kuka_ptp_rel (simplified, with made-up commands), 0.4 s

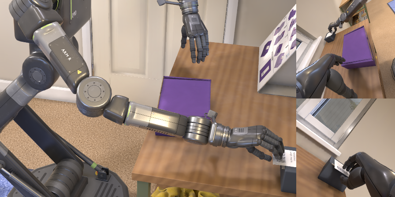R joints 51 26 -48 46 -81 -11 133, 767 -294 840, 73 3 -68, 68 2 73, 21, tips 15 30 124, 21 66 125, 4 67 125, -13 68 122, -27 70 109. L joints 109 52 -121 113 91 -35 2, 448 151 913, -2 3 -100, -54 84 4, 96, tips 15 12 123, 21 -106 124, 4 -106 126, -12 -107 122, -28 -103 103. Torso joints 289. Base. Camera 678 -1459 1662, -20 84 -50, 97 24 2

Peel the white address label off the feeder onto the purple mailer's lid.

R: PTP_REL {A1 3.15, A2 -1.45, A3 -3.99, A4 -5.28, A5 -9.25, A6 -0.79, A7 12.32}
R: GRIP(25.8)
R: SET_thumb({thumb_x -1.1, thumb_y -4.8, thumb_z 1.6})
R: SET_index({index_x -0.2, index_y 1.6, index_z 1.0})
R: SET_middle({middle_x 0.0, middle_y 1.6, middle_z 1.1})
L: PTP_REL {A1 0.05, A2 0.00, A3 -0.01, A4 0.07, A5 -0.08, A6 -0.02, A7 0.11}
